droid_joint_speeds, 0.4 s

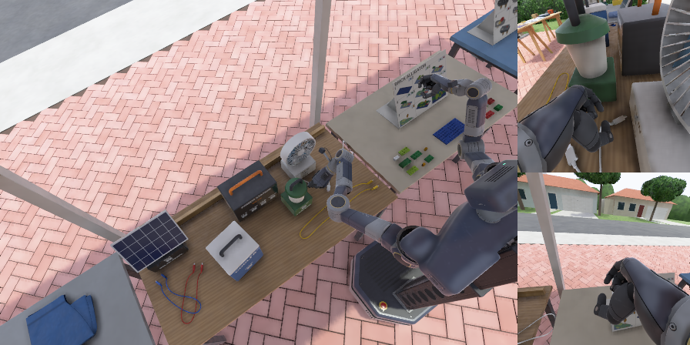R joints 48 65 -18 92 46 -92 33, 578 -369 369, 43 41 -80, 87 -44 24, 11, tips 17 29 106, 17 66 108, 6 44 74, -10 40 66, -21 39 59. L joints 10 74 -93 52 42 -103 164, 624 211 48, 43 17 -89, 37 -93 0, 9, tips 17 -30 106, 18 -65 107, 6 -43 74, -10 -40 66, -21 -39 60. Torso joints 552. Base. Camera 92 682 1426, 47 -17 -87, -53 -84 -13

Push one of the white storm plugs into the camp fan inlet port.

[0.00, 0.00, 0.00, 0.00, 0.00, 0.00, 0.00, 0.89, 0.000, 0.000, 0.000, 0.000, 0.000, 0.000, 0.000, 0.000, 0.000, 0.000, 0.000, 0.000, 0.000, 0.000, 0.000, -0.04, -0.03, 0.00, -0.13, -0.02, 0.08, -0.04, 0.90, 0.000, 0.000, 0.000, 0.000, 0.000, 0.000, 0.000, 0.000, 0.000, 0.000, 0.000, 0.000, 0.000, 0.000, 0.000, 0.000, 0.000, 0.000, 0.000]
